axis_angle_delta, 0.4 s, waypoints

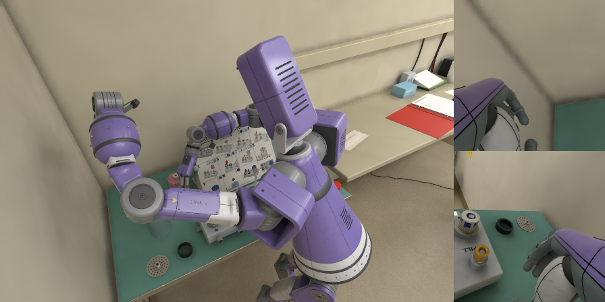R 473 66 137, -1 0 -100, -11 99 0, 48, tips 15 16 125, 24 78 126, 6 79 125, -10 40 66. L 599 263 423, 0 0 -100, -100 0 0, 12, tips 17 -28 106, 17 -66 108, 6 -43 74, -10 -41 66. Base. Camera -140 592 910, 48 -63 -61, -82 -57 -7

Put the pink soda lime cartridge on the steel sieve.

right position: 4.8 -1.0 0.4; rotation: -0.01 -0.02 -1.00 28.6; gripper: 4.8; thumb: 0.0 0.0 0.0; index: 0.0 -0.1 0.0; middle: 0.0 -0.1 0.0; ring: 0.0 0.0 0.1
left position: 0.0 0.0 0.0; thumb: 0.0 0.1 0.0; index: 0.0 0.1 0.0; middle: 0.0 0.0 0.0; ring: 0.0 0.0 -0.1
base: 0.0 0.0 0.0
